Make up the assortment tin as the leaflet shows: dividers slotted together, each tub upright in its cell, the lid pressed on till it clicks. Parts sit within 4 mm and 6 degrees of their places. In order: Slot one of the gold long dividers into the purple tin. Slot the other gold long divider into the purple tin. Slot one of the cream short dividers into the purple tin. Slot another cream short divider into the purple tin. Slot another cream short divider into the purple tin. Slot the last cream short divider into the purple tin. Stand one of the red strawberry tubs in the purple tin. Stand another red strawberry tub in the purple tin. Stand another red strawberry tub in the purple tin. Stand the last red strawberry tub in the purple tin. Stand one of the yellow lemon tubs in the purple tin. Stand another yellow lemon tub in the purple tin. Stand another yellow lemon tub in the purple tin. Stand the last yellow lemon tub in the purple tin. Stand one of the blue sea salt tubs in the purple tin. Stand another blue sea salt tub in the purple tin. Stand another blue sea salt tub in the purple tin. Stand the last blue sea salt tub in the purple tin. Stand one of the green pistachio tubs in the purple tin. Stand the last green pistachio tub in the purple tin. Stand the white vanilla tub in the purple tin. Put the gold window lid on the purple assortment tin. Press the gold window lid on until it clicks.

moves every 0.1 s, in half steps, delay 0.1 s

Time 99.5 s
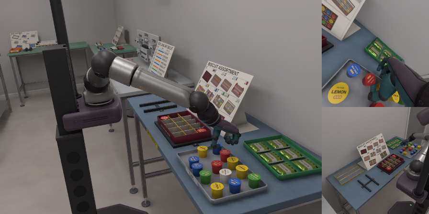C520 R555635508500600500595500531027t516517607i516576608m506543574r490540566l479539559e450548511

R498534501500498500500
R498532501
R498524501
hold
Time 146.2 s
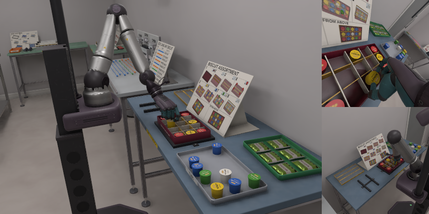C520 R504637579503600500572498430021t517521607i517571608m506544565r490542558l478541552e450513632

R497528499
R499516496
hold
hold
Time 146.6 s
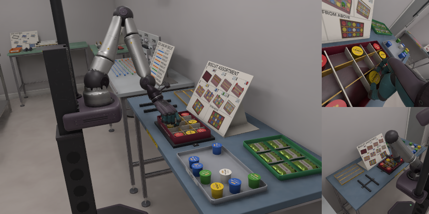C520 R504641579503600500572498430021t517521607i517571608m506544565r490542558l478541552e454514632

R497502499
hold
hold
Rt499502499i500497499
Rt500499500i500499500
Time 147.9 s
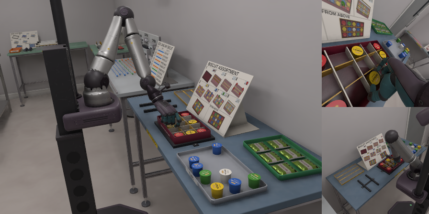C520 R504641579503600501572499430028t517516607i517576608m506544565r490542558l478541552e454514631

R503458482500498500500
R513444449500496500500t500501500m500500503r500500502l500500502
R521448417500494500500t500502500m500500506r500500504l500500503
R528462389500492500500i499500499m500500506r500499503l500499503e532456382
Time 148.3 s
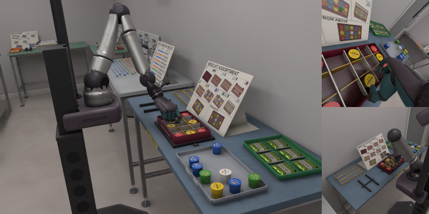C520 R505635576503600501573499431029t517516607i517576608m506544566r490541559l478541553e450511629

R533478377500492500500m500500506r500500502l501498505e549468368
R533490373498492501500r500500502e552478360
R533494371500492500500m500500503r500500502e545486356
R532496369500492500500r500500502l500500502e534492356
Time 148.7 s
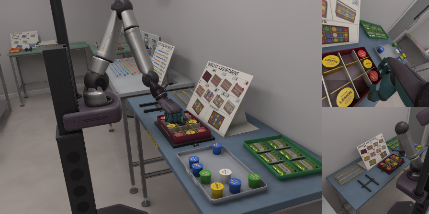C520 R511632555502600500576499435027t517518607i516576607m506544573r490541563l479539558e458504603

R533496367499490498500r500500502e523498355
R535498364499490498500r500500502
R535498360499490498500
R534498356500492500500r500499501
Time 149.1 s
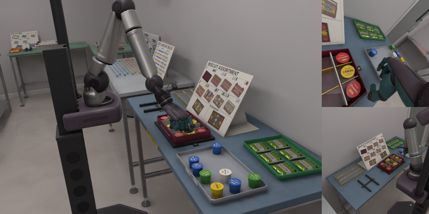C520 R517632534502600501580499440027t517518607i516576607m506544574r490541565l478539560e462504580

R533498354500492500500r500499501
R535498353500492500500
R535498353500490500500
R537496351497490499500
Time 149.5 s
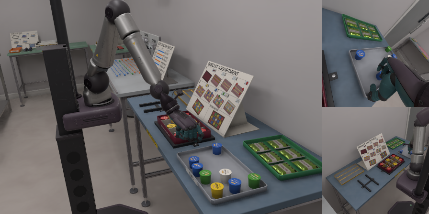C520 R523632512500600501583500444027t517518607i516576607m506544574r490540566l478539560e456509553

R538494348497490499500
R539494344499490498500
R539494339499490498500
R540494337499490498500
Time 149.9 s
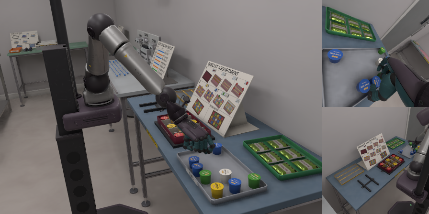C520 R530632487500600500586501449027t517518607i516576607m506544574r490540566l478539560e443523525

R541496339499490498500
R539500346499490498500
R533506360499492498500
R525512392499494498500
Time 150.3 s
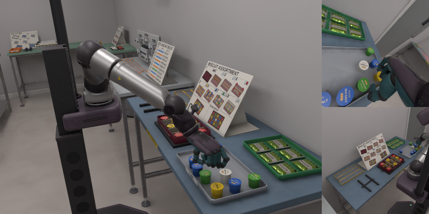C520 R537632462500600500589500454027t517518607i516576607m506544574r490540566l478539560e439544509

R516516427500496500500
R509516463
R503512484
hold
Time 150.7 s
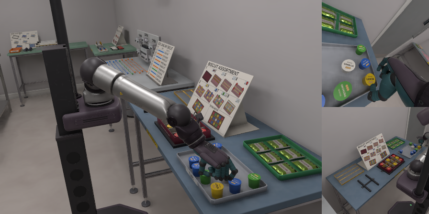C520 R539635453500600501590501456027t517518607i516576607m506544574r490540566l478539560e442554506

hold
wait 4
R499498504
R497498505
hold
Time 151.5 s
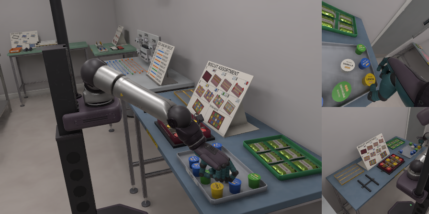C520 R539635453500600500590500456027t517518607i516576607m506544574r490540566l478539560e442554506

hold
R499498503
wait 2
R499506503499500498500t499498500i500502500
R499514503
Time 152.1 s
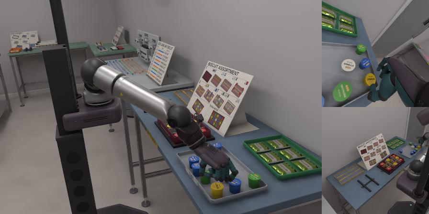C520 R539635453500600500590500456027t517518607i516576607m506544574r490540566l478539560e442554506

R499528503
R499534503497498499500
R499532503
R499526503
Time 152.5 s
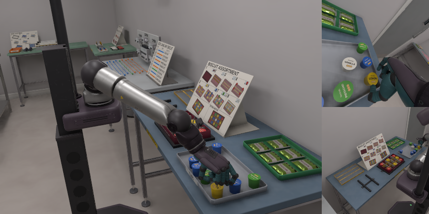C520 R539640453501600500590499456030t516516607i516578607m506544574r490540566l478539560e442556505

R499514503500500500500
hold
R498500501
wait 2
Rt501505499i501495500
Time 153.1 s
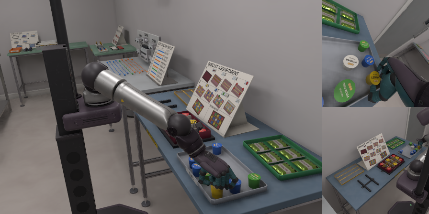C520 R539642453500600500590499456030t516516607i516578607m506544574r490540566l478539560e442557505

hold
hold
Rt500503500i500495500
Ri500495500
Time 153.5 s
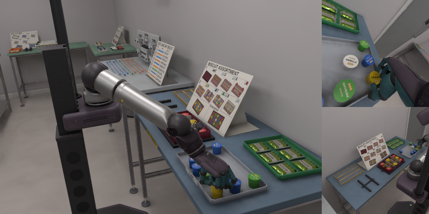C520 R539642453500600500590499456023t517520606i517573607m506544574r490540566l478539560e442557505

Rt500501500i500498500
Rt500500499m500500499
Rt500503499i500497499m500500497r500500497l501500497
R499492503
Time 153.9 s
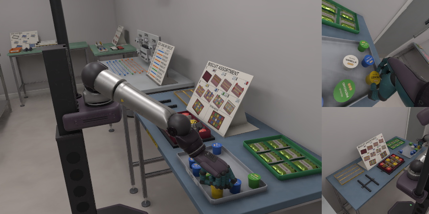C520 R539642453501600500590499456022t516521606i517571608m506544573r490540565l479539559e442557505

R499476503t501504499i501495499m500500497r500500497
R497452505m500500497r500500497l500500498
R497422511t500504499m500500497r500500497l500500498e484460509
R492416539500498500500m500500497l500500498
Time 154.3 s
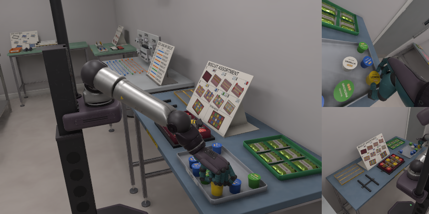C520 R539636454500600500590499456021t517521607i517571608m506544569r490540561l479539556e441553506

R485426577500496500500m500500497r500501498l500501498
R478452617502494499500
R472474642502492499500m500500497r500501498l500501498
R468490656502492499500
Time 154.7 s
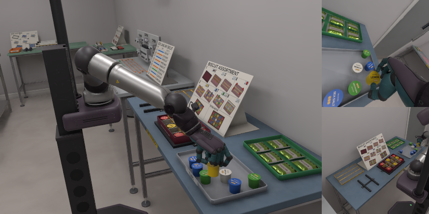C520 R536627468501600500591499459021t517521607i517571608m506544566r491541559l479540553e436539511

R465496661502492499500e487404563
R466498663502492499500r499501499l500501499e499408572
R466500663502492499500e508410582
R466500663503492501500
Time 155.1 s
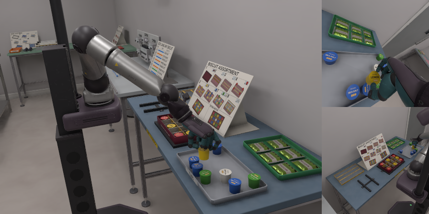C520 R531626494502600500593498463021t517521607i517571608m506544564r490542557l478541552e435523523

R466500663503492501500
R466500663503492501500
R466500663502492499500
R468498664502492499500
